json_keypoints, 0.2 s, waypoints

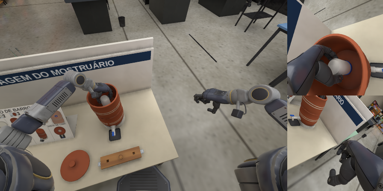R 414 -298 362, 2 7 -100, 69 72 7, 29, tips 16 16 107, 16 78 108, 6 43 74, -10 40 66, -21 39 60. L 512 237 283, -12 13 -98, -69 70 18, 45, tips 15 -16 124, 24 -76 125, 6 -75 124, -10 -41 62, -21 -40 56. Base. Head 0 54. Camera 105 0 886, 59 0 -81, 0 -100 0
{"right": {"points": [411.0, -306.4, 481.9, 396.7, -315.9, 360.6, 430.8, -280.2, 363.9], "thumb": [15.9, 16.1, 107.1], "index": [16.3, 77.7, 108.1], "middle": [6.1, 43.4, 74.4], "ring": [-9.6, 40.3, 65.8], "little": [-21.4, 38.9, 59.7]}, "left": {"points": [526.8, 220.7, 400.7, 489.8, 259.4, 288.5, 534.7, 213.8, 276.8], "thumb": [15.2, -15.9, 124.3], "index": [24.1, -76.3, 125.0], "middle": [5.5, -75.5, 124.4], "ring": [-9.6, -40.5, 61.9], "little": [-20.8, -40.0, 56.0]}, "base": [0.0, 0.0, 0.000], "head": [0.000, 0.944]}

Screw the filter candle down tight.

{"right": {"points": [411.2, -306.5, 481.9, 396.9, -316.0, 360.6, 430.8, -280.3, 363.8], "thumb": [16.3, 16.0, 107.0], "index": [16.8, 77.7, 108.3], "middle": [6.1, 43.5, 73.7], "little": [-20.8, 39.6, 59.0]}, "left": {"points": [517.9, 215.1, 398.2, 503.4, 259.7, 284.8, 518.4, 212.5, 275.6], "thumb": [17.2, -47.8, 115.7], "index": [22.0, -57.8, 121.0], "middle": [5.5, -59.7, 120.0], "ring": [-9.6, -40.5, 59.0], "little": [-20.4, -39.5, 54.6]}}
